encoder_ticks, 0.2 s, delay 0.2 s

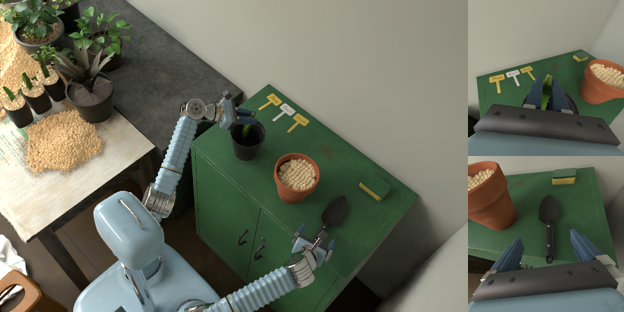R joints 31 -20 17 94 20 53 137, 464 -324 970, 79 22 -57, 27 -96 0, 94. L joints 112 -40 72 63 83 75 121, 599 107 1078, 76 -53 -36, -59 -80 -6, 19. Torso joints 243. Camera -187 -512 2332, 42 37 -83, 71 -71 4
2404,1824,2240,3123,2278,2657,3612,94,3323,1590,2873,2760,2991,2896,3421,19,243

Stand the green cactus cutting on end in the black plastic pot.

2404,1824,2240,3123,2279,2656,3612,94,3283,1579,2820,2872,3052,2811,3478,0,243
